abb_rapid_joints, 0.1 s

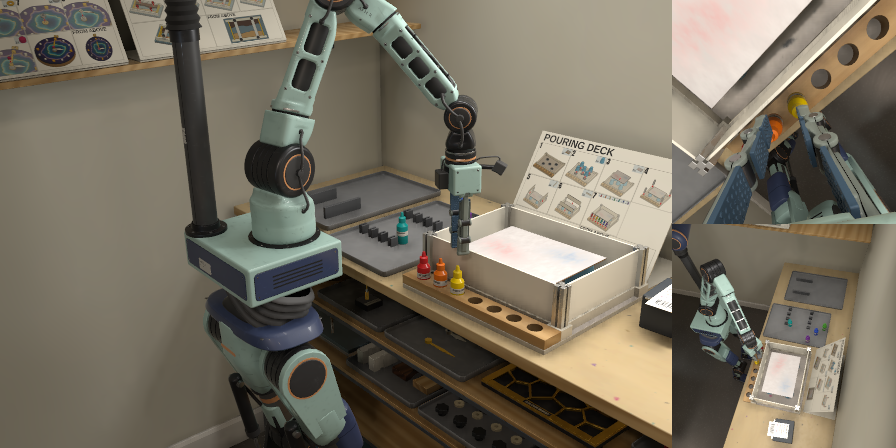R joints -8 20 -42 127 21 39 -21, 357 -182 1006, 1 0 -100, -46 -89 0, 32. Torso joints 428. Base. Camera -726 -1227 1647, 55 75 -37, 80 -60 -4
MoveAbsJ [-8.1,20.0,-42.1,126.7,21.5,39.4,-21.4], vmax, fine, tool0;
g_MoveTo 31.9;
Set_torso [428.3];
Set_base [0.0,0.0,0.0];

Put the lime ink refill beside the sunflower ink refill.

MoveAbsJ [-12.8,20.6,-40.7,122.2,20.2,42.1,-16.3], vmax, fine, tool0;
Set_base [0.1,0.0,0.0];
